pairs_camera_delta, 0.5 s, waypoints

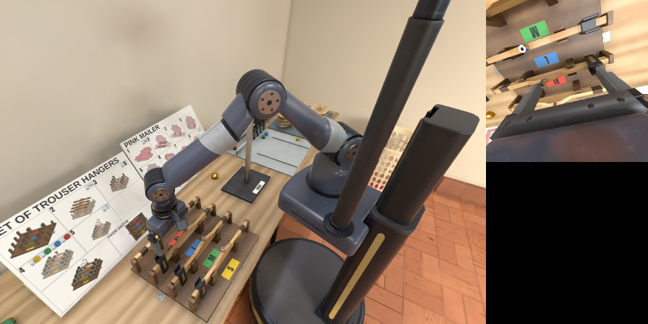R -219 233 755, -3 79 62, -49 53 -69, 109. Base. Camera 776, 4 -80 -60

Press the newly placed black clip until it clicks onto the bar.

position x=-1 y=+12 z=+9 rotation rx=+0.1 ry=+0.0 rz=-0.1 | base forward=+0 left=+0 turn_left=+0.0
